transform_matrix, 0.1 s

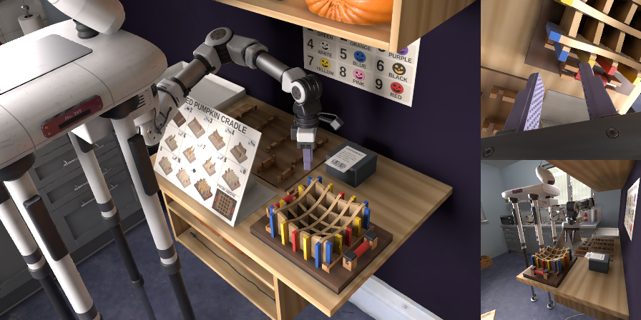R 519 -368 168, -10 -8 -99, -84 -52 13, 38. Base. Camera -325 -1027 1034, 52 59 -62, 68 -72 -11
matrix: 0.528 -0.843 -0.103 0.519 -0.849 -0.522 -0.080 -0.368 0.013 0.130 -0.991 0.168; gripper: 0.038
base: 0.000 0.000 0.000

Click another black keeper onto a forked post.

matrix: 0.631 -0.767 -0.119 0.542 -0.775 -0.628 -0.066 -0.318 -0.024 0.134 -0.991 0.167
